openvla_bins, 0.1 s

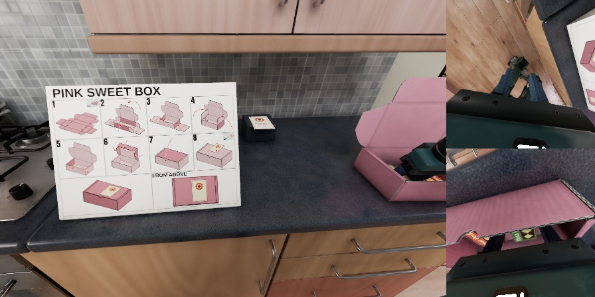R 499 85 482, -1 56 83, -100 0 -1, 65. L -347 142 192, 0 84 54, 63 -42 65, 36. Base. Camera 358, 0 -84 -55

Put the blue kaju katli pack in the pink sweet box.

128 128 128 128 128 128 150 128 128 128 128 128 128 83 128 128 128
